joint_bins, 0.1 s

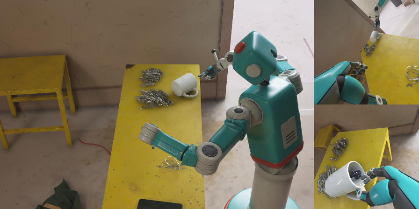R joints 82 47 -70 73 -81 42 -88, 523 -125 590, 22 94 -25, 55 -33 -77, 16, tips 10 18 82, 16 44 82, 4 44 83, -7 26 43, -15 26 39. L joints 105 110 -77 94 132 -73 -59, 299 370 689, 13 -12 -98, -76 63 -18, 60, tips 10 4 82, 14 -66 83, 3 -66 82, -8 -66 80, -18 -65 69. Torso joints 23. Camera -598 1127 1857, 57 -50 -65, -67 -74 -2

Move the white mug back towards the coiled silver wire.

124 123 134 118 138 130 121 65 128 128 128 128 128 128 128 128 128 128 128 128 128 128 128 128 128 128 128 128 128 128 244 128 128 128 128 128 128 128 128 128 128 128 128 128 128 128 128
